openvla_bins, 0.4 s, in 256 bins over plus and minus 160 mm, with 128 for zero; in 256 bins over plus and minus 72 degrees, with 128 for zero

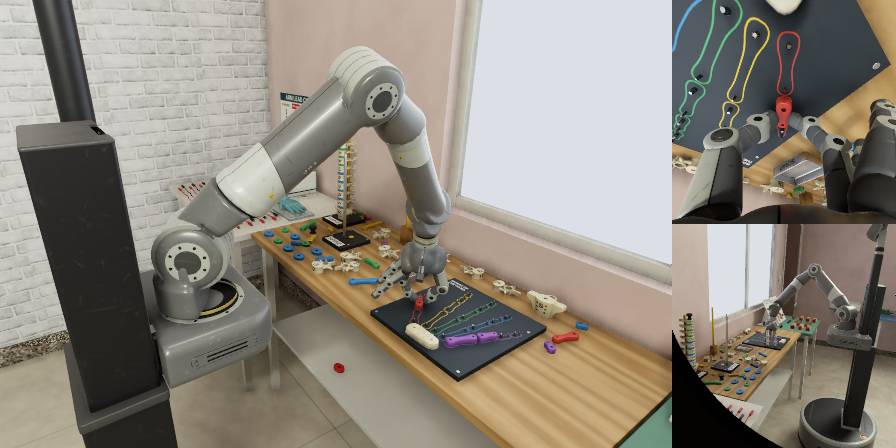R 225 193 1147, 4 84 54, -95 -14 29, 10, tips 0 -19 176, 30 115 165, 0 14 178, -30 115 165. Base. Camera 644, 0 -93 -37

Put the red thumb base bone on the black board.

122 113 131 128 128 128 33 128 126 128 128 131 126 128 133 128 128 131 126 128 128 128
